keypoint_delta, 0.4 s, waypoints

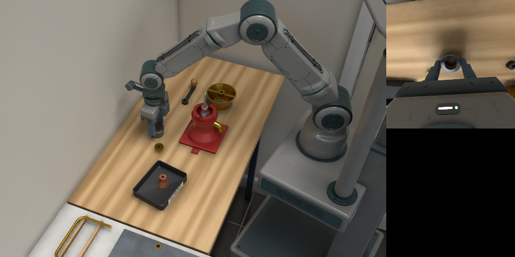R -119 1163 1104, 0 100 0, 39 0 92, 50. Camera 1194, 0 73 69, 100 0 0

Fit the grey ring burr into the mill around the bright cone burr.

R500450500504500510496500490
